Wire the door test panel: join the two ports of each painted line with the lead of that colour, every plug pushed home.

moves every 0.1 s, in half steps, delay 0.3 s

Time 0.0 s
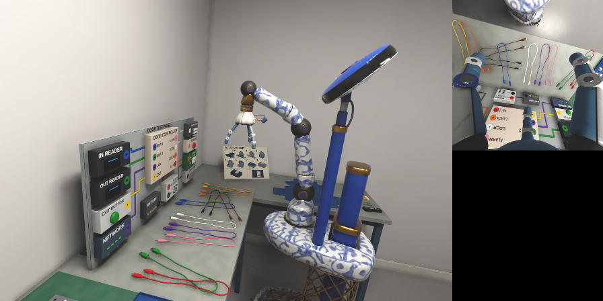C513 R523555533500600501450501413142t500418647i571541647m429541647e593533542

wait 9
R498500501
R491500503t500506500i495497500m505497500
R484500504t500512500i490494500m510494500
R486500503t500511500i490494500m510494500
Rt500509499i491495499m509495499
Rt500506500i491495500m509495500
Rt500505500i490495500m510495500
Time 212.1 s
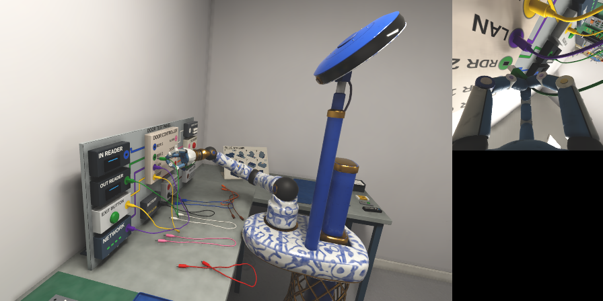C513 R434578521423501436564501423001t500491630i508501634m492501635e549617584

R492498498e498478504
R492496496
R492494496
R492496496
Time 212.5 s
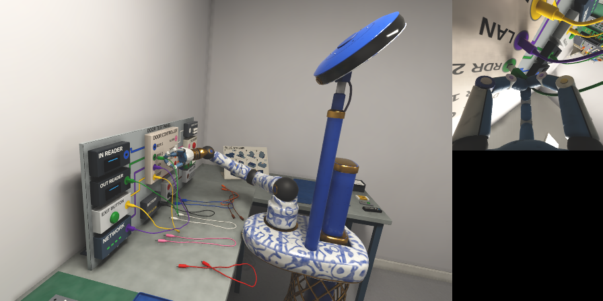C513 R431578521424501435565502424001t500491630i508501634m492501635e548615584

R492500500
R492502504
hold
hold
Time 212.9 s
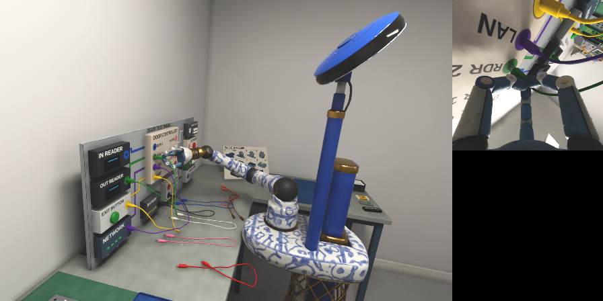C513 R430577521424501435565501424000t500492630i508501634m492501635e547614583

hold
R488502505
R482502509
R480502509t500512491
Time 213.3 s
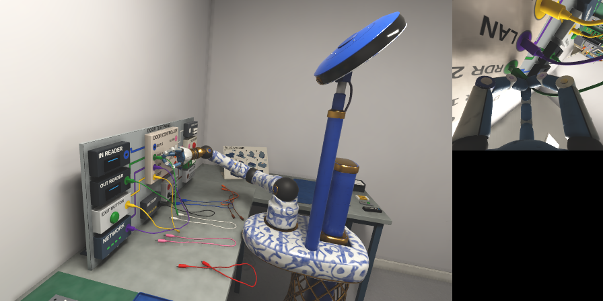C513 R430577521424501435565501424000t500492630i508501634m492501635e547614583

R478502509
R472502510i474488475
R472502508
R476500505
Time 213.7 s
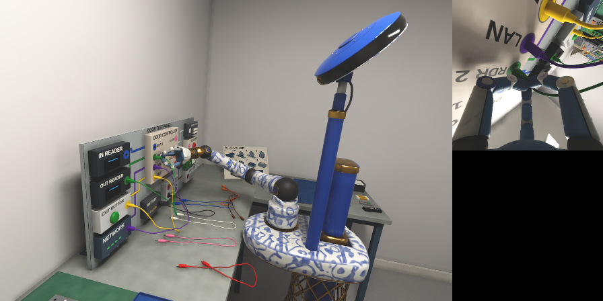C513 R428577522424501435565502424000t500493630i508502635m492502635e545615582

R476498503
R478500503500502500500i474485475
R482502507
hold
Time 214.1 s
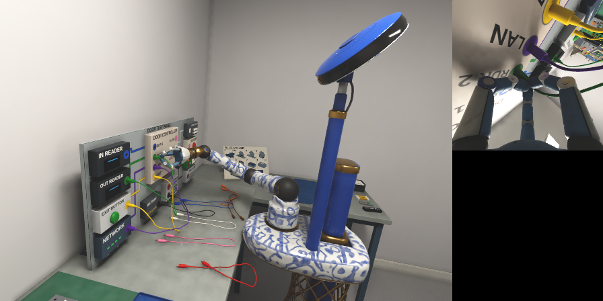C513 R427577523424501435565502424000t500494629i509505635m493505635e544615582

hold
R492502504t500508494i476487478m523486478
R502500502500500500500t500500498i488493488m511493488
R506500506t500490502i503502496m496502496
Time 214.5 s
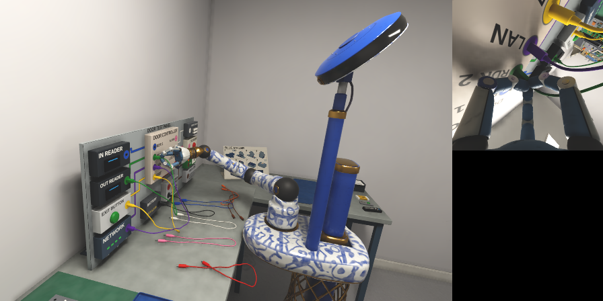C513 R427577523424501435565502424000t500494629i509505635m493504635e544615582

R511498511t500487503i508506498m491506498
R525498523i509508498m490508498
R544500530502498500500i508506500
R572510528514496497500i503502500m497502500
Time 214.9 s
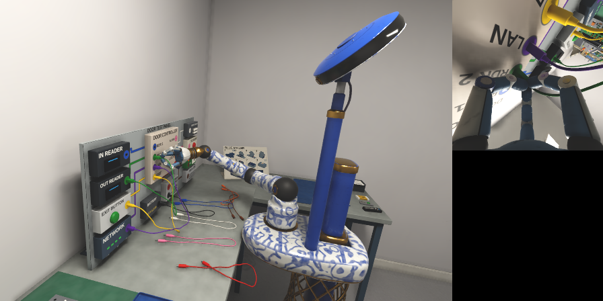C513 R428577523424501435565502424008t500486631i510505632m490505632e545615583

R598524527528494494500i501500501m500500501
R602542536539492490500
R593562547547488487500
R575574558553486487500
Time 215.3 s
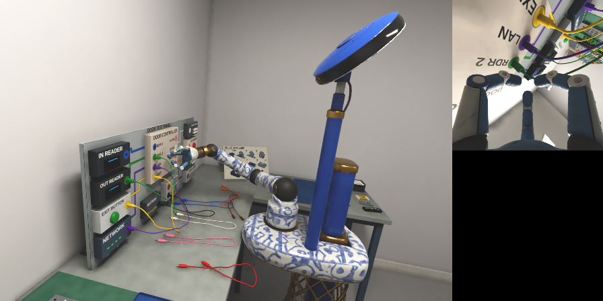C513 R443580530425509434566508426024t500480633i517510632m483510632e559615586

R564582565557486487500e546480505
R552586569561486489500e536476504
R542590572563486488500e526476503
R534592576563486489500e526470503
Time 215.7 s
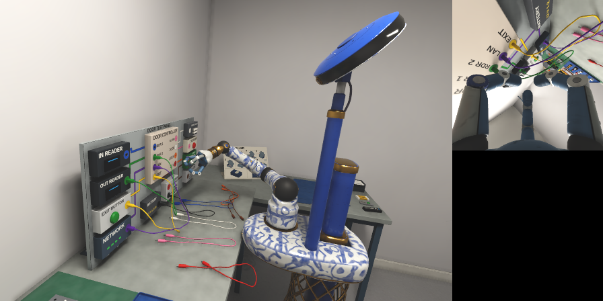C513 R460597542432540438573528438023t500480633i517510633m483510633e573612588

R526594577564486490500e520476501
R518596577564488490500
R510596578562488493500
R494598576558490495500
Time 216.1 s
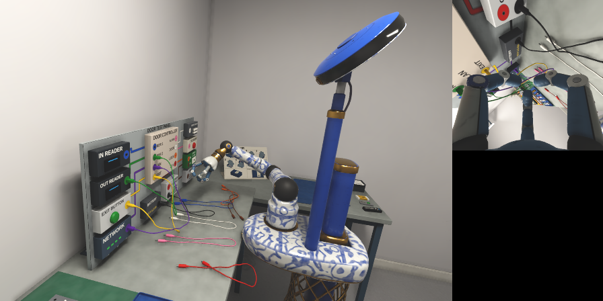C513 R468617559441569457581547463023t500480633i517510633m483510633e579608588

R478594571554490497500e484504501
R459582558546492497500
R448564543536494498500
R453540527522498501500
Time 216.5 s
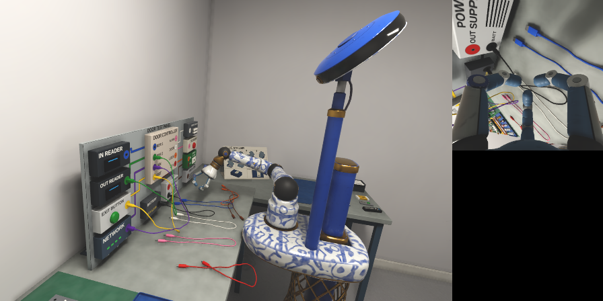C513 R467639576446583485584553492023t500480633i517510633m483510633e579607588

R465520514
R480508505
R492502500502500500500
hold
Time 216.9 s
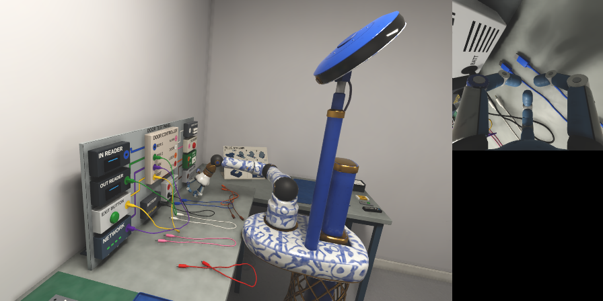C513 R458648583447585497585553503023t500480633i517510633m483510633e571607589

hold
hold
R492510500
R484522501500498500500
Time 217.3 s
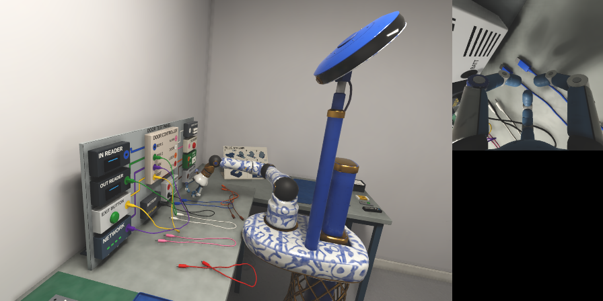C513 R457649583447585498585553503023t500480633i517510633m483510633e570607589

R476534501e480520497
R472538500500496500500e476526495
R478536499
R488530501
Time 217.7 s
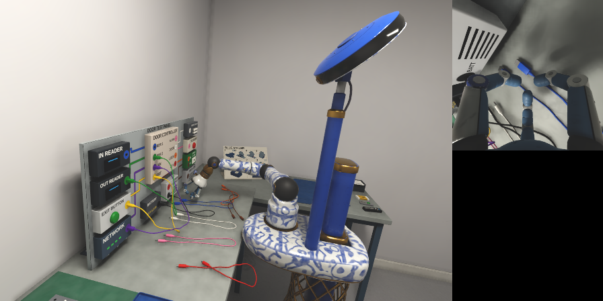C513 R454653583447585497585553504023t500480633i517510633m483510633e567609588

R496522500
R498514500
hold
R500506500i500501501
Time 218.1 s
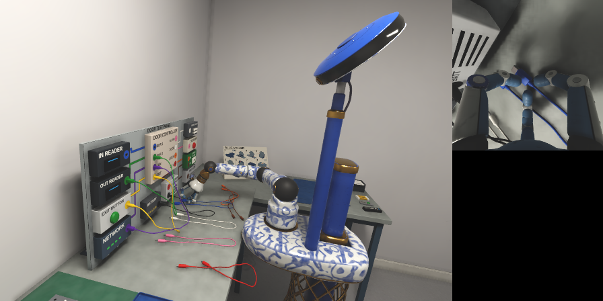C513 R450659583447585497585553505023t500480633i517509632m483510633e564613587

Rt500503500i498500501m502500501
Rt500506500i496499501m504499501
hold
Rt500500499i495499500m505498500
Rt500499500i495498500m505497500
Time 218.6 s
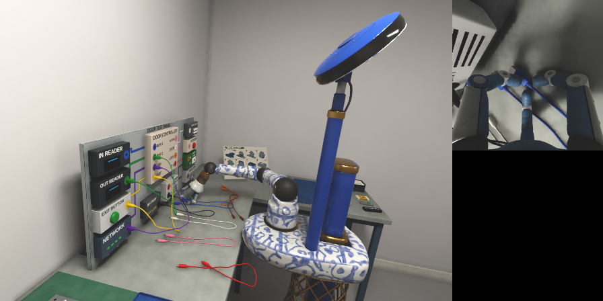C513 R451660583447585497585553505019t500482633i516508632m485508633e565613587

Ri495498500m505497500
Ri495498500m505497500
Ri499500499m501500499
Rt500504498i495498496m505498496
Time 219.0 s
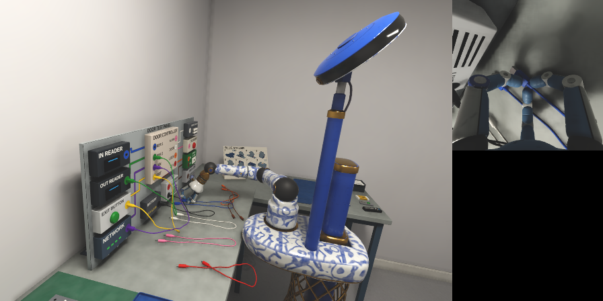C513 R451660583447585497585553505012t500482633i511505633m490505633e565613587

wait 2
R498500498
R498494498
R500488500t500501500
R500482500t500502499i494498497m505497496
R500474500t500503499m506497496
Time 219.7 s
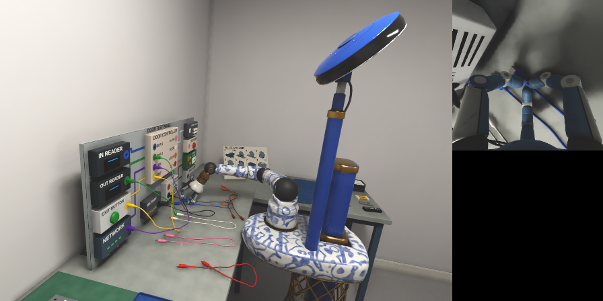C513 R450660583447585497585553505008t500484631i510505632m492505632e564613587

R500468500i493497496m507497496
R500472502t500503499i492497495m508497495e496494500
R500478500t500503499i491497495m509496494e498496500
R500486500t500504499i490496494m510496494
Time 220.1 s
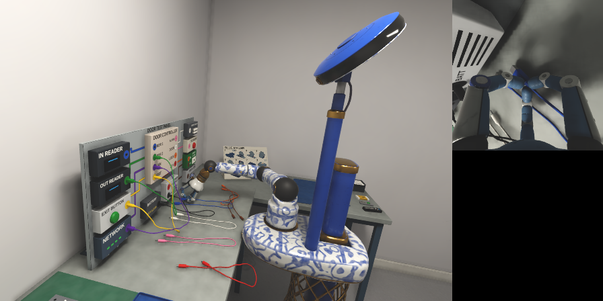C513 R450655583447585497585553505006t500486630i509504632m491504632e564610588

Rt500504499i490496493m511495493
Rt500504499i489496492m512495492
Rt500503499i487496491m513495491
Rt500504498i486495490m513495490
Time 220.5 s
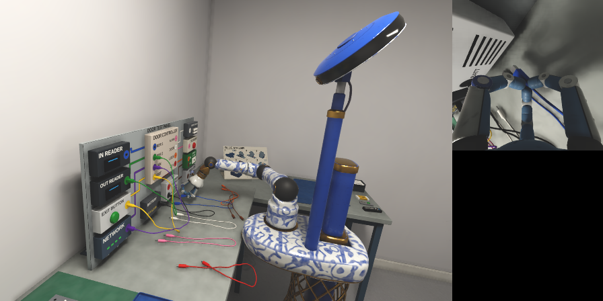C513 R450651583447585497585553505003t500489629i509503632m492502633e564609588

Rt500504498m514494489
Rt500505498i485494489m515494489
Rm516494488
Rt500506497i484494487m517493487
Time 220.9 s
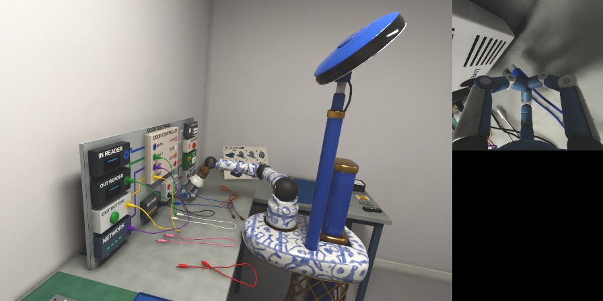C513 R450651583447585497585553505001t500491629i509502633m492502633e564609588

Rt500507496i483493486m518493486
Ri482493485m518492485
Rt500508496i481492485m519492484
Rt500508495i481492484m520491483
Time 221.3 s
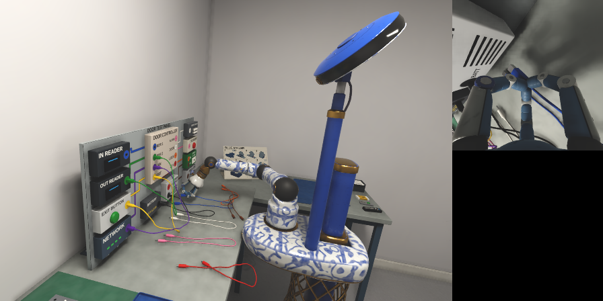C513 R450651583447585497585553505001t500491629i509502633m492502633e564609588

Rt500509494i480492482m520491482
R504492498i479491481m521490481
R512484497t500510493m522490480
R522470497500500502500i478491480
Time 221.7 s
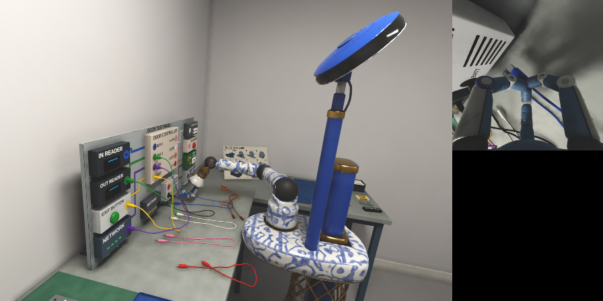C513 R450651583447585497585553505001t500492630i508502634m492502634e564609588

R532456494500498504500t500511493i477490479m523489479
R542442492498496508500t500511492i477490478m523489478
R547432489497494514500t500512491i476489477m524489476e560496501
R551418489497492518500e570500498
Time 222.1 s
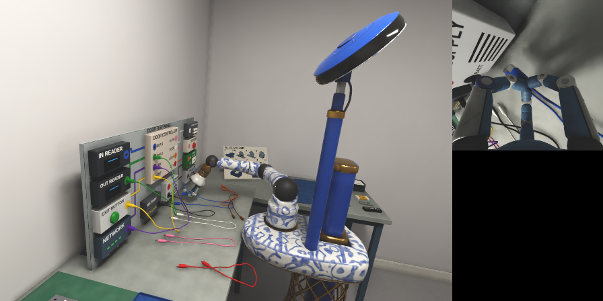C513 R454647583446584497584554505000t500492630i508502634m492502634e569606589

R556408491497490520500e568504494
R556402493497490522500
R554400493495490522500
R552398493493490522500
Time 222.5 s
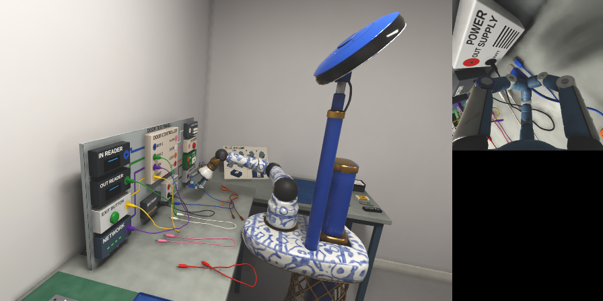C513 R464631580438578494577563509000t500492630i508502634m492502634e583605588

R548396493495490522500e543502490
R544394496495490522500e528506492
R538394496493490522500
R534392498493490522500
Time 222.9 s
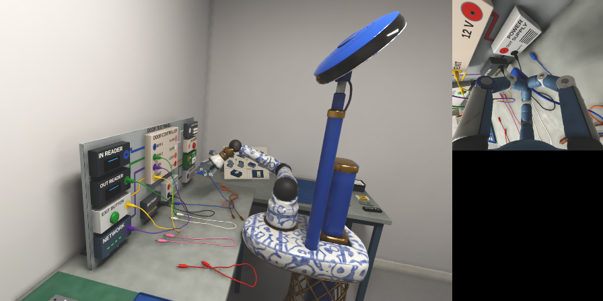C513 R476609578426566487565575512000t500492630i508502634m492502634e595604586

R532390498493490522500e518476495
R530390498493492522500e520466495
R526390499493492522500
R520388499493490522500
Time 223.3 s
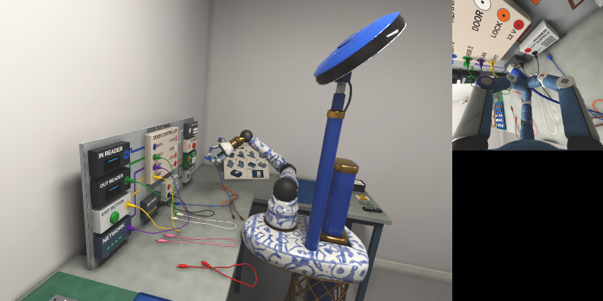C513 R484586577418553480552584513000t500492630i508502634m492502634e600602585

R516386501493490522500e516444491
R514388501491490523500e517442489
R514386501491492523500
R508390502491492523500
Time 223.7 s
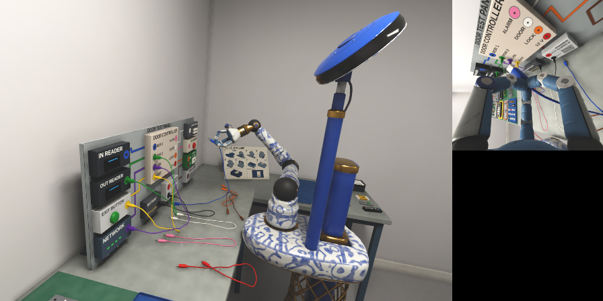C513 R489561576412539472537592512000t500492630i508501634m492502634e602593584

R506390502491492523500
R506388502491490523500
R502388502491490523500
R498390502489492521500
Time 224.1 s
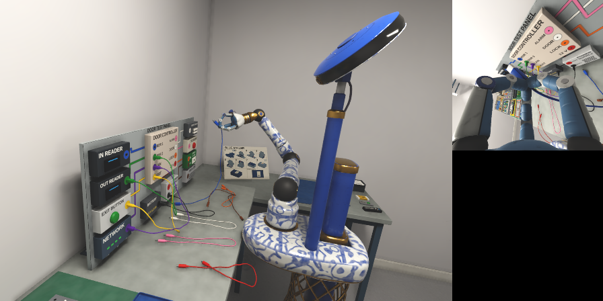C513 R492537576410523464521597509000t500492630i508501634m492502634e598584584

R500388502489492521500e462452494
R500388502493496516500e465436486
R498392502495498510500e465424476
R498406500e466424472
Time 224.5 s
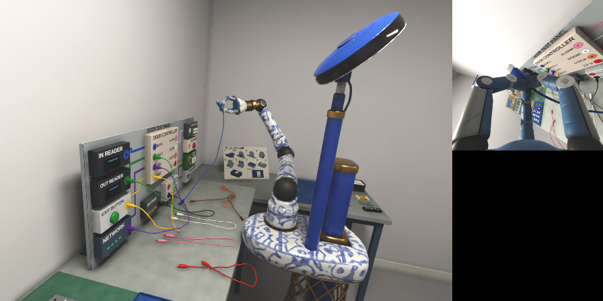C513 R493512576410507457506600503000t500492630i508501634m492502634e588574584

R500424500
R500448500
R498468500
R498484500
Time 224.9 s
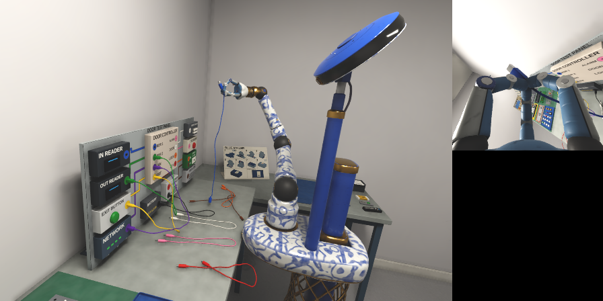C513 R493490576411501454500600500000t500492630i508501634m492502634e581558578

hold
hold
hold
hold
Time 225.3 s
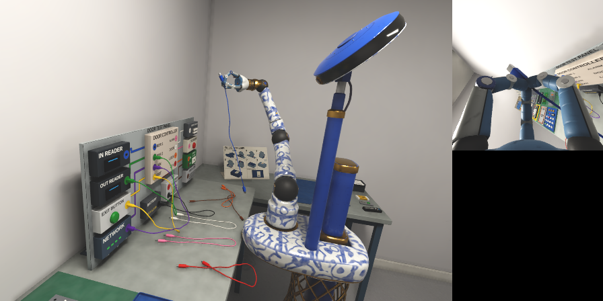C513 R493484576411500455500600500000t500492630i508501634m492502634e578554576

hold
hold
hold
hold
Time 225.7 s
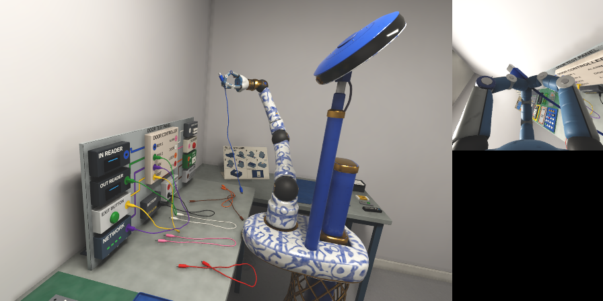C513 R493484576411500455500600500000t500492630i508501634m492502634e578555576

hold
hold
hold
hold
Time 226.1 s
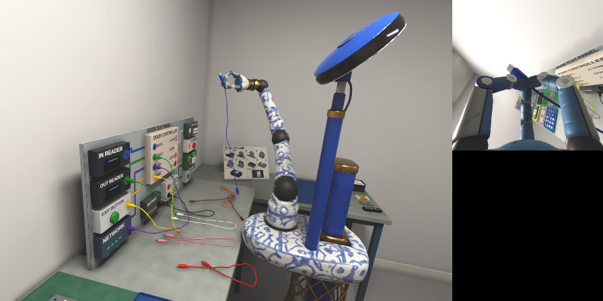C513 R493484576411500455500600500000t500492630i508501634m492502634e578555576

hold
hold
hold
hold
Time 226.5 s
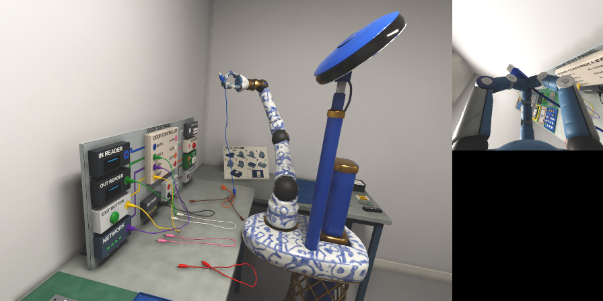C513 R493484576411500455500600500000t500492630i508501634m492502634e578555576

hold
hold
hold
hold
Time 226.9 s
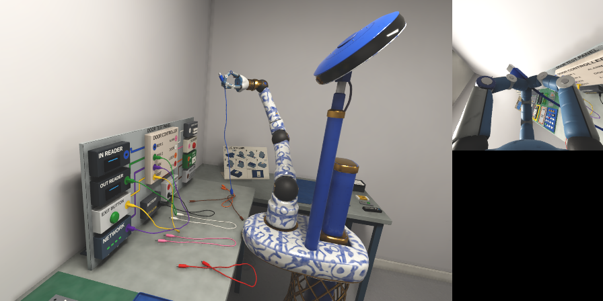C513 R493484576411500455500600500000t500492630i508501634m492502634e578555576

hold
hold
hold
hold
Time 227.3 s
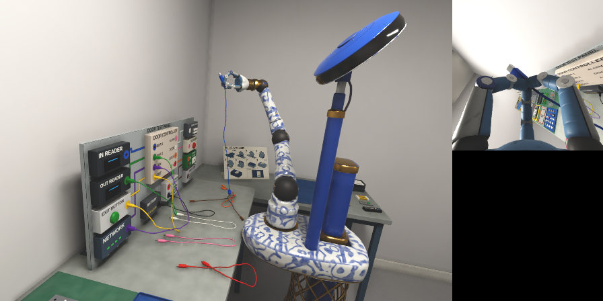C513 R493484576411500455500600500000t500492630i508501634m492502634e578555576

hold
hold
hold
hold
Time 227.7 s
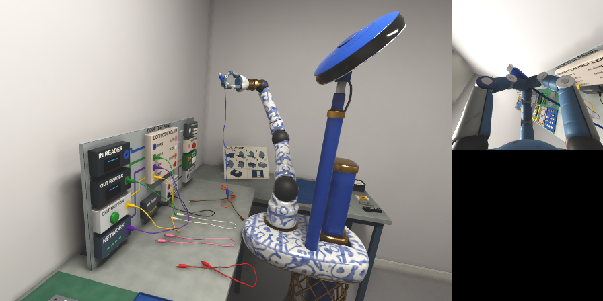C513 R493484576411500455500600500000t500492630i508501634m492502634e578555576

hold
hold
hold
hold
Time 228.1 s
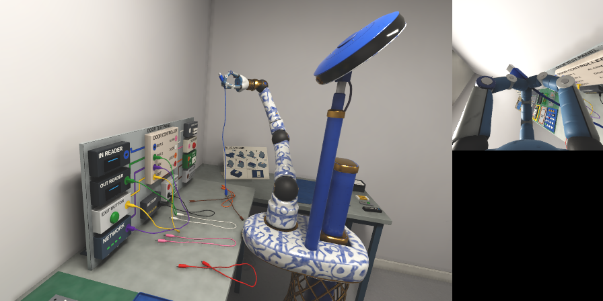C513 R493484576411500455500600500000t500492630i508501634m492502634e578555576

hold
hold
hold
hold
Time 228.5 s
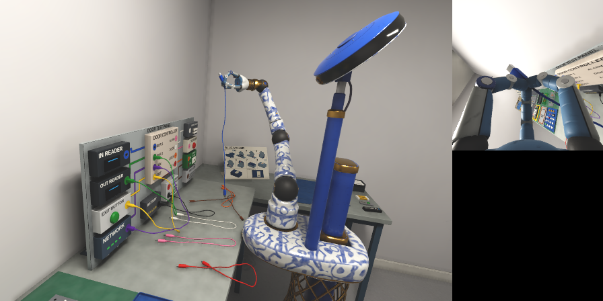C513 R493484576411500455500600500000t500492630i508501634m492502634e578555576

hold
hold
hold
hold
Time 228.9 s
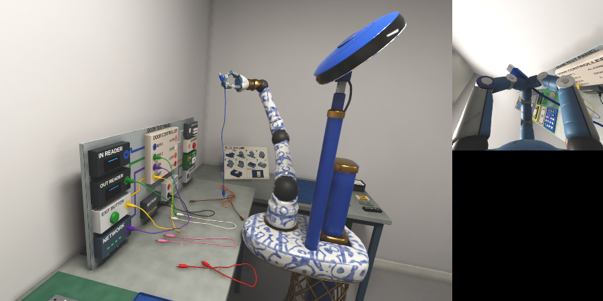C513 R493484576411500455500600500000t500492630i508501634m492502634e578555576

hold
hold
hold
hold
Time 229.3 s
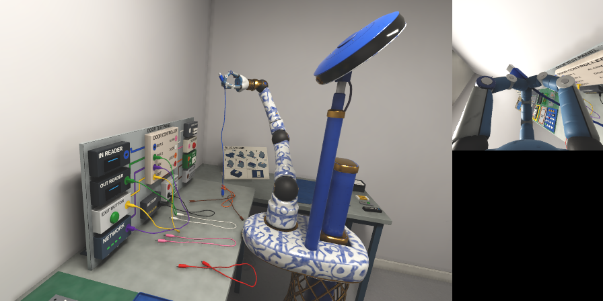C513 R493484576411500455500600500000t500492630i508501634m492502634e578555576

hold
hold
hold
hold
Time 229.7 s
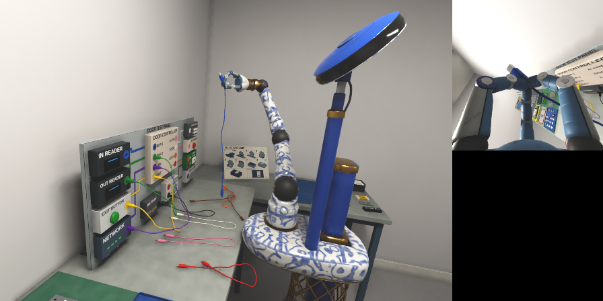C513 R493484576411500455500600500000t500492630i508501634m492502634e578555576

hold
hold
hold
hold
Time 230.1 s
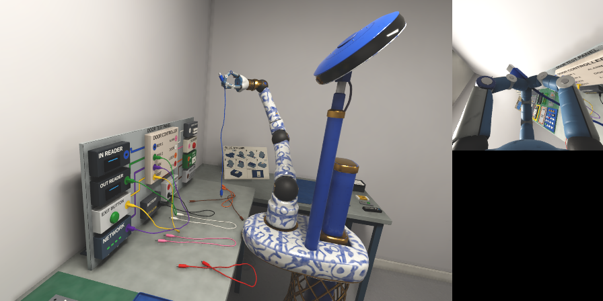C513 R493484576411500455500600500000t500492630i508501634m492502634e578555576

hold
hold
hold
hold
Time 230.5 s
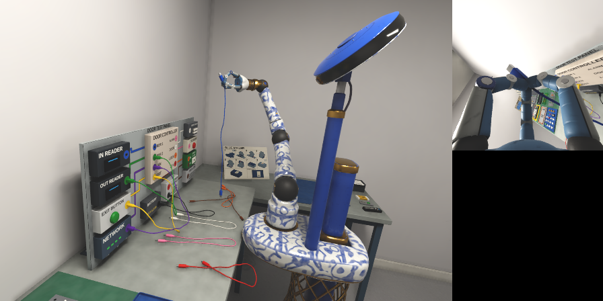C513 R493484576411500455500600500000t500492630i508501634m492502634e578555576

hold
hold
hold
hold
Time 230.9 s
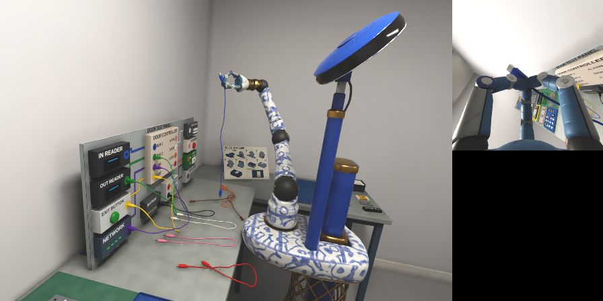C513 R493484576411500455500600500000t500492630i508501634m492502634e578555576

hold
hold
hold
hold
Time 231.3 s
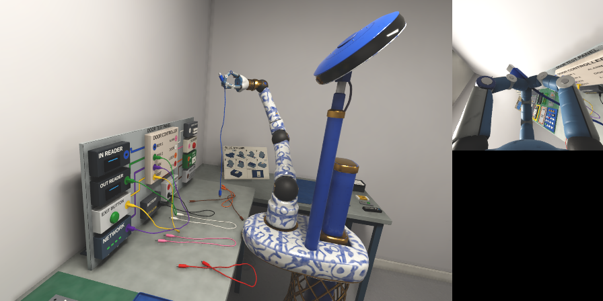C513 R493484576411500455500600500000t500492630i508501634m492502634e578555576

hold
hold
hold
hold
hold
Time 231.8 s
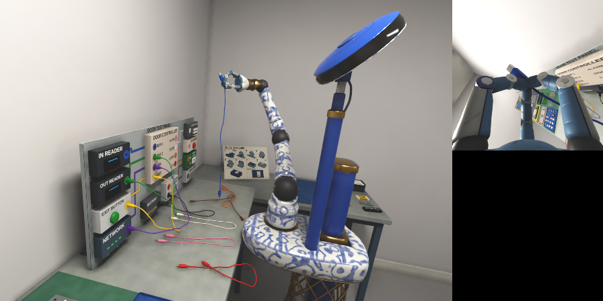C513 R493484576411500455500600500000t500492630i508501634m492502634e578555576

hold
hold
hold
hold
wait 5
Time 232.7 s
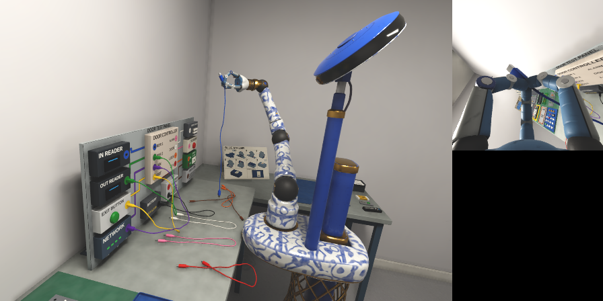C513 R493484576411500455500600500000t500492630i508501634m492502634e578555576

hold
hold
hold
hold
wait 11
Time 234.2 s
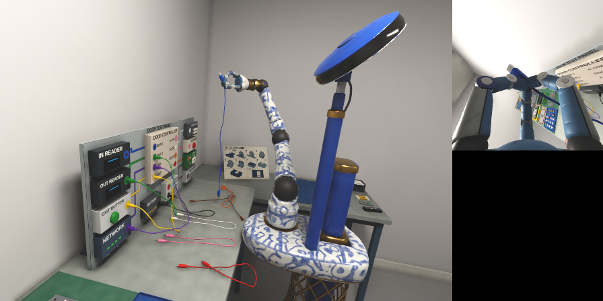C513 R493484576411500455500600500000t500492630i508501634m492502634e578555576

hold
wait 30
R498500492
R493500480500498502500
R486502463500494502500
